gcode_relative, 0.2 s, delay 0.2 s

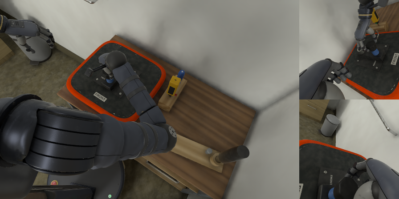R 463 -120 176, -1 0 -100, 75 66 -1, 46, tips 13 16 124, 24 77 125, 7 77 125, -10 40 61, -21 40 55. L 441 131 300, 6 -9 -99, -54 84 -10, 61, tips 15 -9 125, 21 -85 126, 4 -85 125, -12 -86 122, -27 -88 109. Base. Camera 22 -361 902, 43 3 -90, 19 -98 6

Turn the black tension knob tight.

T1 G91 G1 X0.1 Y-0.3 Z0.0 A-0.3 B0.2 C-23.8 S31.5
T1 M100 (thumb) 1.1 0.4 -0.8
T1 M100 (ring) 0.1 0.9 -1.5
T1 M100 (little) -0.3 0.8 -1.1
